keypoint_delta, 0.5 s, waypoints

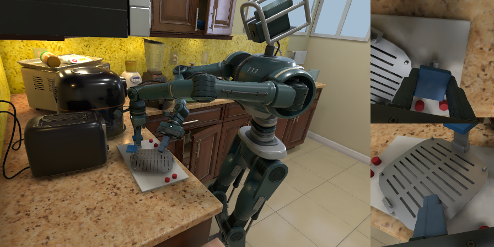R -63 514 825, -36 61 -71, -89 0 45, 0. L -174 490 864, -1 100 0, -35 0 94, 39. Base. Camera 549, 3 42 91, 100 -8 0

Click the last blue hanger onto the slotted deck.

R500506500505504501497504505 L504449497494501486507500514 B500500500
